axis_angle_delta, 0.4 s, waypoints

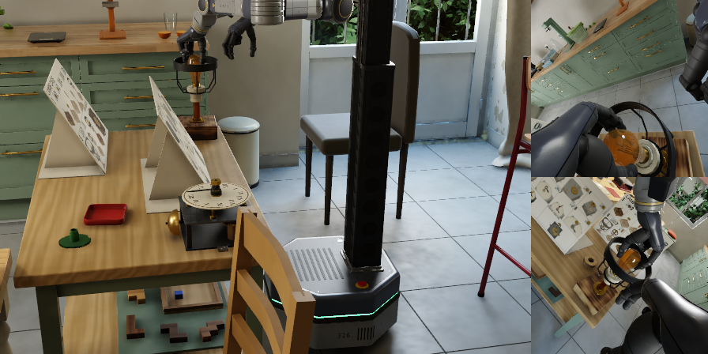R 341 -39 1061, 0 0 -100, 94 35 0, 64, tips 15 7 125, 24 86 125, 6 86 125, -10 40 66, -22 39 59. L 504 39 1050, -1 0 -100, -57 82 0, 46, tips 16 -14 124, 24 -75 126, 6 -75 125, -10 -43 56, -22 -42 51. Base. Camera 576 2427 1576, -12 -92 -36, -99 13 1

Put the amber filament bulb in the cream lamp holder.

right position: 0.0 0.1 0.0; gripper: 6.5; thumb: -0.1 0.0 0.0; index: 0.0 0.0 0.0; middle: 0.0 -0.1 0.0; ring: 0.0 0.0 0.0; little: 0.0 0.0 0.0
left position: 0.0 0.1 -0.2; rotation: 0.00 0.00 -1.00 39.0; gripper: 3.2; thumb: -0.2 -1.9 -0.3; index: -0.1 1.1 -0.2; middle: 0.0 1.2 -0.3; ring: 0.1 0.1 0.0; little: 0.1 0.0 0.0
base: 0.0 0.0 0.0
